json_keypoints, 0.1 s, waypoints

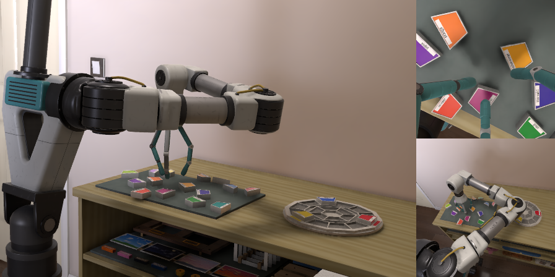R 448 -70 70, 0 -1 -100, 3 -100 1, 48, tips 0 -22 199, 41 23 200, -19 11 200. Base. Camera -776 -1072 494, 80 56 -19, 58 -81 4
{"arm": {"points": [447.7, -68.8, 190.3, 446.8, -35.7, 70.1, 449.1, -103.6, 70.5], "thumb": [0.0, -22.1, 199.2], "index": [40.9, 23.3, 199.8], "middle": [-19.3, 10.6, 199.6]}, "base": [0.0, 0.0, 0.000]}

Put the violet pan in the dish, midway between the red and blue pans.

{"arm": {"points": [418.4, 43.2, 176.1, 410.5, 76.6, 56.2, 426.9, 10.6, 56.0], "index": [40.7, 23.1, 199.8], "middle": [-19.2, 10.5, 199.6]}, "base": [-0.1, -0.6, 0.000]}
